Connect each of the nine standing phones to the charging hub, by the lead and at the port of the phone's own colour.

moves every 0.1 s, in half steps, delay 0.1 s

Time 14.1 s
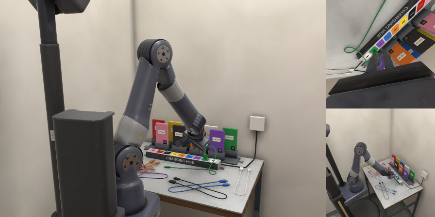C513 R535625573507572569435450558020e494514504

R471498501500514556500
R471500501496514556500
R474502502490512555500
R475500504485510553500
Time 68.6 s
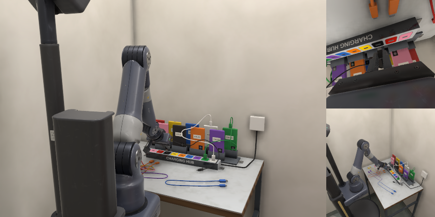C513 R502633604533565568410500543015e475519528

hold
hold
R501504497496502502500
R503510496493502504500
R502512499
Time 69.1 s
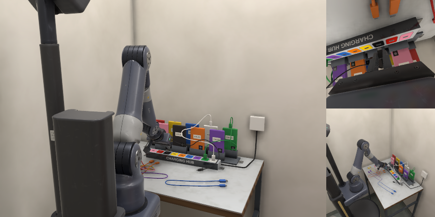C513 R502633604533567567410500544015e475519528

R502512499
R500512500
R501512497
R501518497498500501500
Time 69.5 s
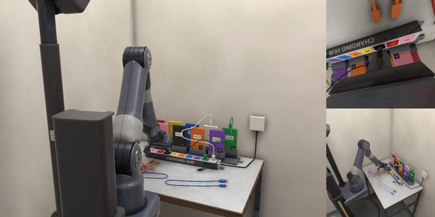C513 R502636604532567566410500544015e475520530

R503522496
R503526496
R503526496
R501526497
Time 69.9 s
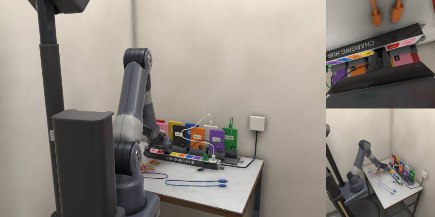C513 R502638604532566567410500543015e476522532

R501524497
R503516496
R503508496
R503500496
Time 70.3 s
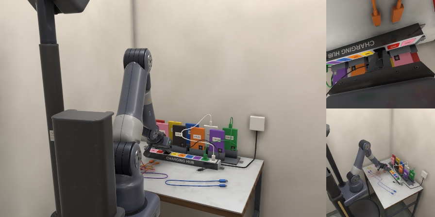C513 R502638604532567567410500543015e476521532

R503496496
R503494496
hold
hold
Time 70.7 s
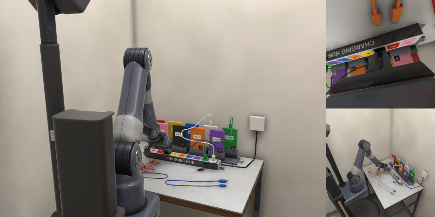C513 R502638604531568566410500543015e476521531

R501498497500500500500
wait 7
R501498497500500500510
R501498497500500500508
hold
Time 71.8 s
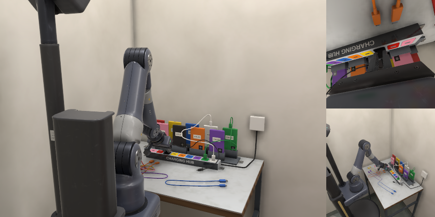C513 R502637604531569566410500543020e476521531

hold
R498496496500500500503
R495484487
R491470471502502499500
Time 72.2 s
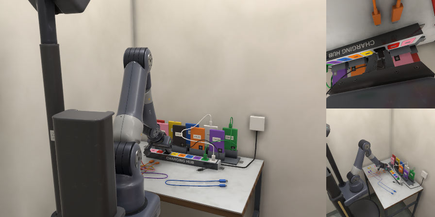C513 R502637603531569566410500543026e475520529

R489456454504504503495
R498450445503506510500
R527458443498518526500
R551472446494530541500
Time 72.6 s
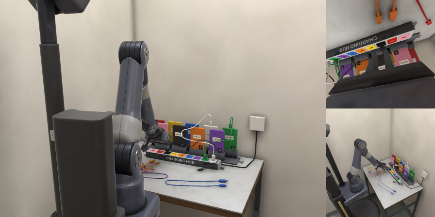C513 R501627593530569565412494547021e473512514

R561484457493534547500
R561490461488534547500
R561494466484536547500
R559496467480536544500
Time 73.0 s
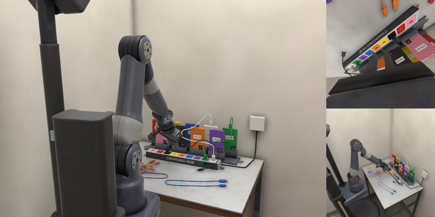C513 R514624584519582553433471568021e478510506

R559496469477534542500
R556498469473534539500
R556498469470536538500
R559500469468536535500
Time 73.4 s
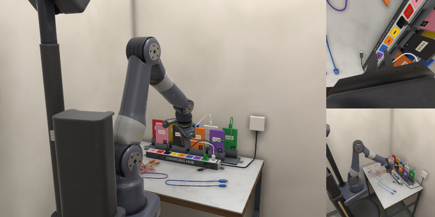C513 R527623577503594534464469588021e487513509

R562502468466536534500
R563510465467534531500
R556528469468528526500
R542544476473522521500
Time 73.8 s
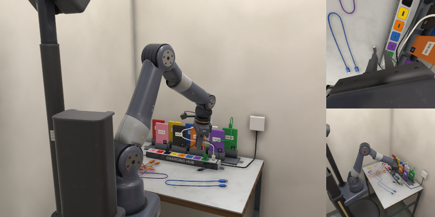C513 R540624570485598511495488599021e501521517

R520544487481512515500
R503534494492502506500
R496518497496500502500
R497508499
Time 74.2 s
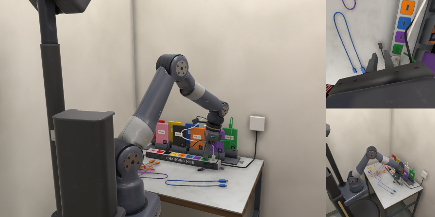C513 R544633568476597501503500600021e508528522

hold
hold
hold
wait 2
R493516499
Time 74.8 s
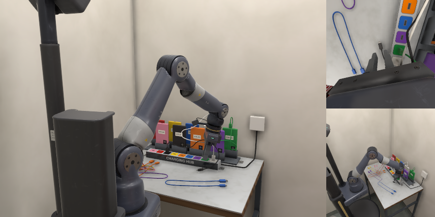C513 R544634568476597500503500600021e508528522

R488534499502500499500
R486546498
R486550498501502497500
R487544500
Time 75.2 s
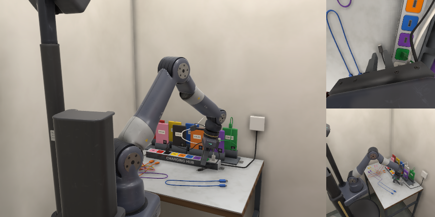C513 R542643568477597501504500600021e509530524

R491532500
R496520500
R497510499
hold
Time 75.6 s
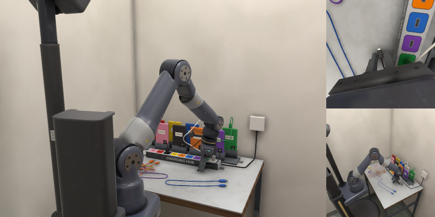C513 R540648569478597501504500600021e510532526

R499500498
R499500498500500500479
hold
R499498498
hold
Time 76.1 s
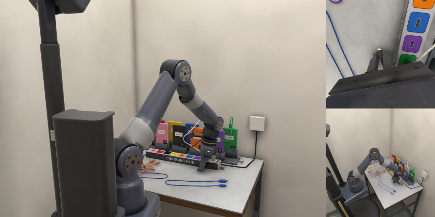C513 R540648568478597501504500600012e510532526

hold
hold
R500476500504500498500
R498450501506500495500
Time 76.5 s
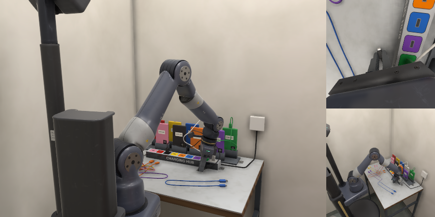C513 R540647569478598502504499600012e510531525

R494424505513496486500
R489406513520488478500
R475408529526480473500
R464418544529472469500
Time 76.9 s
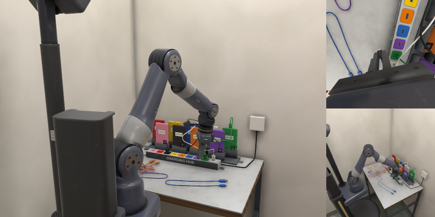C513 R537628572492599515495484599012e496519516

R452428543531466468500
R445434533530464466500
R440440520530466466500
R436440511529466465500
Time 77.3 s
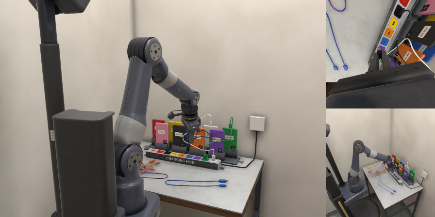C513 R526614580510592537464468588012e480510503

R436442502529468465500
R436444498528468463500
R441446504528468463500
R447446519528470463500
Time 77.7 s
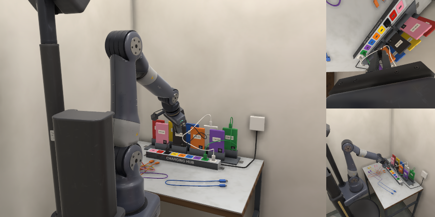C513 R512602580522577560435466568012e466506486

R467452549526472459500
R488458576524474456500
R513474595521480458500
R529484602519486459500
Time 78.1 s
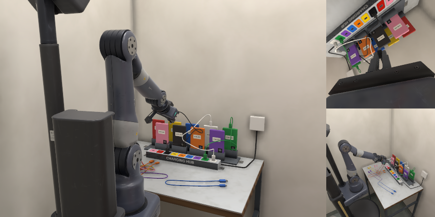C513 R509593595531556577415480549012e467507489

R535494606516492462500
R537502600512494467500
R535522583507496478500
R528538562501500488500
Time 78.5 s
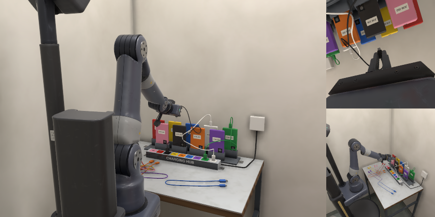C513 R516594616538541583410497543012e474511510

R516542535497500495500
R504534512496500500500
R501520497
R501510497498500501500
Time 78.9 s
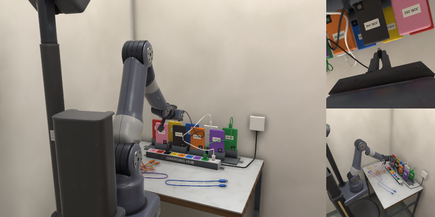C513 R518601621539542582410500543012e477515519

R501504497498500501500
hold
hold
hold
hold
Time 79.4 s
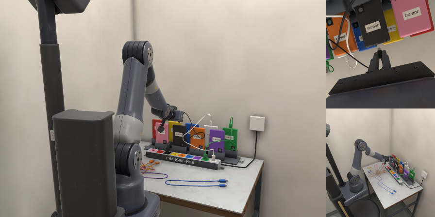C513 R518602621539543582410500543012e477515519

R500504500
R500510500502500499500
R502512499
R502512499
R501512497
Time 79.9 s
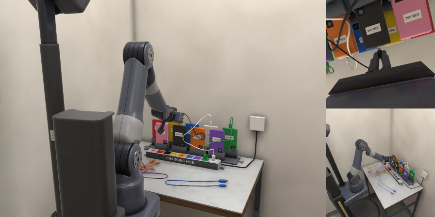C513 R518604621539542582410500543012e478516521

R499514498
R499518498
R499524498
R499528498
